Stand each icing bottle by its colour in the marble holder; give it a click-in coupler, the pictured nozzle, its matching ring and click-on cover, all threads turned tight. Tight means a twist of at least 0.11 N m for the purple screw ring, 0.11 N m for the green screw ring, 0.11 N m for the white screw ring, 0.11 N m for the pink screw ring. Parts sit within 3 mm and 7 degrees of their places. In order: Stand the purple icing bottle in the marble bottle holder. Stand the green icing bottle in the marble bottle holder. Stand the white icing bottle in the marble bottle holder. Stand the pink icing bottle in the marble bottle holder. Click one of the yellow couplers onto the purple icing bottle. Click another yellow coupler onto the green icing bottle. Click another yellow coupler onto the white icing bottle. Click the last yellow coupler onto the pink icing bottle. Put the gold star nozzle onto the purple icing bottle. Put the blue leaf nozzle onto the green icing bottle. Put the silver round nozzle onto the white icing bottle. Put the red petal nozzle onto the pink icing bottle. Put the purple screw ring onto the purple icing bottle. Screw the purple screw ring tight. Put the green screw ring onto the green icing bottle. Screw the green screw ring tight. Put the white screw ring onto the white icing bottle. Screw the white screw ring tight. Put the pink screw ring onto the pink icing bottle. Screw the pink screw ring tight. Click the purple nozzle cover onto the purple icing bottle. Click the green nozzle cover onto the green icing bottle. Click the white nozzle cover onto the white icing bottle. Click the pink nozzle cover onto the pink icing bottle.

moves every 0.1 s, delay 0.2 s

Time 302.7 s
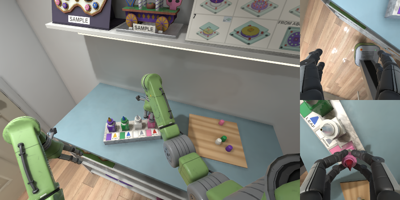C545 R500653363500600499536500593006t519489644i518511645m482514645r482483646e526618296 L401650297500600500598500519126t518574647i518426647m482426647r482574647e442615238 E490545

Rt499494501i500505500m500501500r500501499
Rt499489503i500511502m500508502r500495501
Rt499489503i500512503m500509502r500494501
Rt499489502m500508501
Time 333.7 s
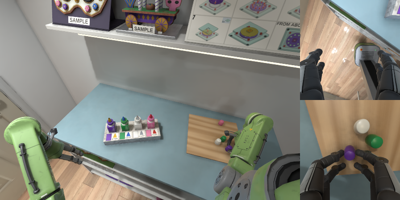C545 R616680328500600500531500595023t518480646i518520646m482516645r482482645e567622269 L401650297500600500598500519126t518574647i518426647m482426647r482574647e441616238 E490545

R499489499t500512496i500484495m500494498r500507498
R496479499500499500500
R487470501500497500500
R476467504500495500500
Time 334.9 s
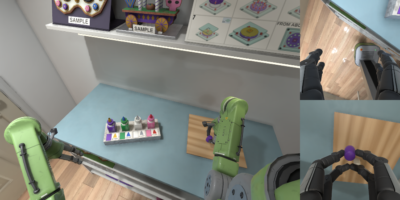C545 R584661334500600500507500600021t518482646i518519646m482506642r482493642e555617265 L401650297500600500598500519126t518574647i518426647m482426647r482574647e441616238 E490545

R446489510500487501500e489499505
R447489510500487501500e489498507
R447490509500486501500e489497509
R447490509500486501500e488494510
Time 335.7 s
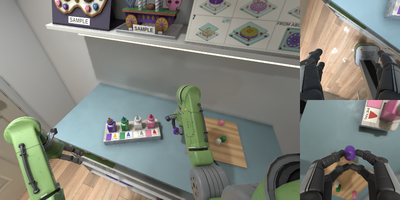C545 R535652342500600500466501594021t518482646i518519646m482506642r482493642e544614269 L401650297500600500598500519126t518574647i518426647m482426647r482574647e442616238 E490545

R448485510501487501500
R448486509501487501500
R449485509500487501500
R449485509500487501500
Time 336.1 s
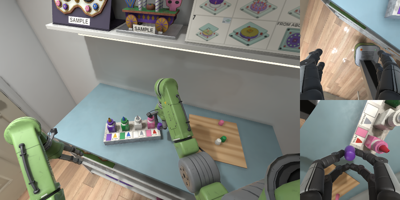C545 R512646346500600500448501585021t518482646i518519646m482506642r482493642e537609277 L401650297500600500598500519126t518574647i518426647m482426647r482574647e442616238 E490545

R449486510501487501500
R448486510501487501500
R448487510501487501500
R448488510501488501500
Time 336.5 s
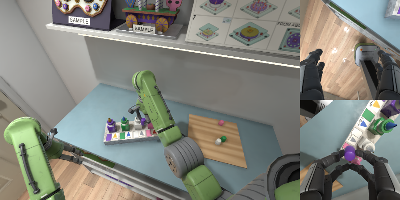C545 R490640350501600499432501573021t518482646i518519646m482506642r482493642e526604285 L401650297500600500598500519126t518574647i518426647m482426647r482574647e442616238 E490545

R448490510500488501500
R448491510500488501500
R449494510501488501500
R452497509501489501500
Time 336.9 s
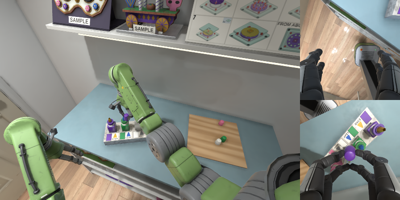C545 R467636354501600499420502560021t518482646i518519646m482506642r482493642e512597294 L401650297500600500598500519126t518574647i518426647m482426647r482574647e442616238 E490545

R459502508501491501500
R468506506501493502500
R480510504501495502500
R490511503
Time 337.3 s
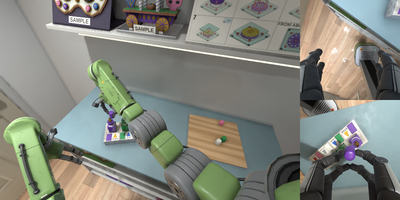C545 R449636357502600499412502548021t518482646i518519646m482506642r482493642e498589301 L401651297500600500598500519126t518574647i518426647m482426647r482574647e442616237 E490545

R497507502
R501502501501500501500
R502499500
hold
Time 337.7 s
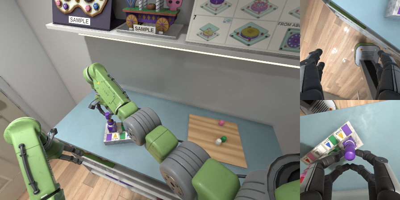C545 R442640358501600499410501544021t518482646i518519646m482506642r482493642e494587302 L402650297500600500598500519126t518574647i518426647m482426647r482574647e442616237 E490545

hold
hold
R503499499
R504500499
hold
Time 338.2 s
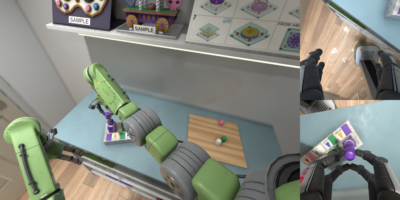C545 R442640359500600500410500544021t518482646i518519646m482506642r482493642e494588302 L401651297500600500598500519126t518574647i518426647m482426647r482574647e442616237 E490545

hold
R502499498
hold
Rt500517493i500476489m500490495r500510495
R502499498t500523489i500466483m500481489r500519489
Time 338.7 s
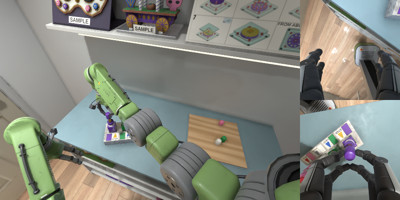C545 R442640359500600500410500544021t518482646i518519646m482506642r482493642e494588302 L401651297500600500598500519126t518574647i518426647m482426647r482574647e442616237 E490545

R502503498t500524489i500466482m500481489r500519489
R502510498t500523490i500468484m500483491r500517491
R502514498t500517494i500477491m500491497r500509497
R502513498t500511496i500484495m500498500r500502500
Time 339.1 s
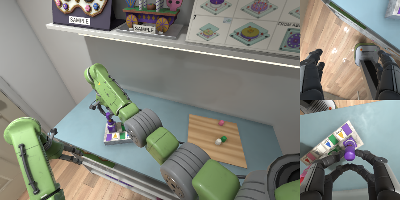C545 R443641358500600500410500544019t518482646i518518646m482504641r482494641e494589302 L401651297500600500598500519126t518574647i518426647m482426647r482574647e442616237 E490545

R501511499r500503499
R502510499i500483494m500497499
R502509499i500482493
R502508498
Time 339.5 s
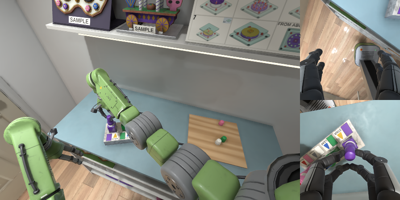C545 R443646358500600500410500544020t518482646i518519646m482505642r482493643e495592302 L401651297500600500598500519126t518574647i518426647m482426647r482574647e442616237 E490545

R503510498t500513495i500481492m500494497r500506497
R503513498t500516494i500478491m500491496r500509496
R503515499t500518493i500474489m500488494r500512494
R503516498t500520491i500471487m500485492r500515492
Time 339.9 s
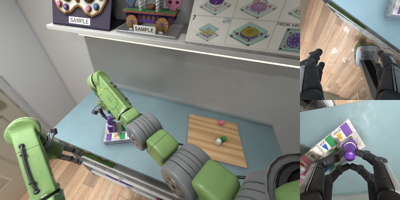C545 R442649359499600500410500544020t518482646i518518646m482506642r482493643e495594302 L401650297500600500598500519126t518574647i518426647m482426647r482574647e442616238 E490545

R504517498500500499500t500522490i500468485m500483490r500518490
Rt500524489i500465483m500480488r500520488
R503514499
R503509499r500520488
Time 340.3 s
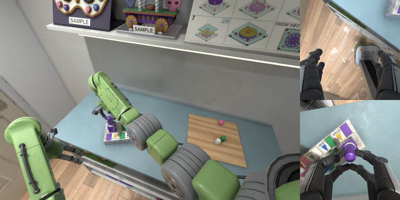C545 R442650359498600500410499544019t518483645i518518645m482504642r482494642e494594303 L401651298500600500598500519126t518574647i518426647m482426647r482574647e441616239 E490545

R503503500
R502498500
R502494500
R502492499
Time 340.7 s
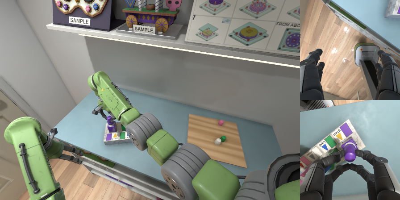C545 R442649359499600500410499544019t518483645i518518645m482504642r482494642e495594303 L401651298500600500598500519126t518574647i518426647m482426647r482574647e442616239 E490545

R502491498t500519492i500472487m500487493r500513493
Rr500514493
Rt500522489i500469484m500483490r500517490
Rt500518493i500476490m500490495r500511495
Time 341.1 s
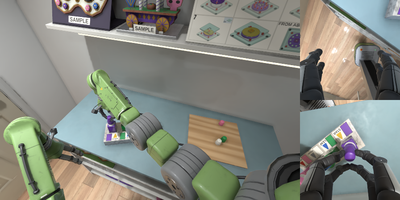C545 R443647358500600500410500544019t518483646i518518646m482504642r482494642e495593301 L401650297500600500598500519126t518574647i518426647m482426647r482574647e442616237 E490545

Ri500475489r500511494
R502501499t500522490i500470485m500485491r500516491
R502505499t500516493i500477490m500491495r500509495
R502506498t500512496i500483494m500497499r500503499
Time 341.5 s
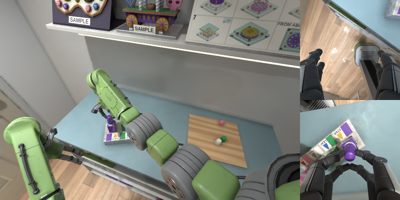C545 R443647358500600500410500544019t518483646i518518646m482505642r482494642e495593301 L401650297500600500598500519126t518574647i518426647m482426647r482574647e442616237 E490545

Rt500513495i500482493m500496498r500505498
Rt500512495i500483493m500496498r500504498
Rm500497498r500504498
hold
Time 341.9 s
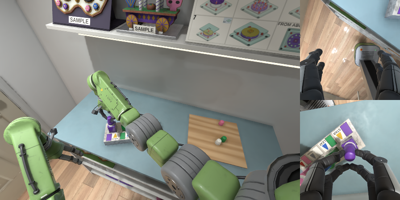C545 R443648358500600500410500544020t518482646i518518646m482505642r482493643e495594301 L401650297500600500598500519126t518574647i518426647m482426647r482574647e442616237 E490545

Ri500483494
Rt500510497i500486496m500497499r500503499
R502500499t500504499i500495499m500499500r500501500
Rt500499500i500500499m500501500r500499500
Rt500499500i500501500m500501500r500499500
Rt500498500i500501500m500502500r500498500
Rt500498500i500502500m500502500r500497500
Rt500495500i500505500m500507501r500493501
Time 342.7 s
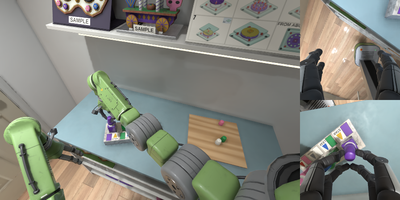C545 R443648358500600500410500544023t518481647i518520646m482507642r482492643e495594302 L401650297500600500598500519126t518574647i518426647m482426647r482574647e442616238 E490545

Rt500491500i500510500m500516503r500486503
Rt500493500m500516503r500485503
Rt500497500i500504500m500513503r500488502
Rm500508502r500493501
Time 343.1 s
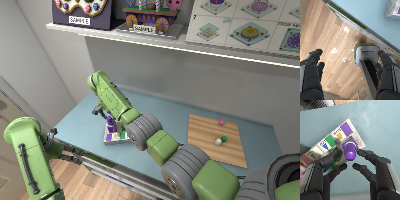C545 R443649358500600500410500544037t518474647i518527647m482517644r482482645e495594301 L401651297500600500598500519126t518574647i518426647m482426647r482574647e442616237 E490545

Ri500498500r500496501
R501498499
R501489499i500499500
R502479499m500501500
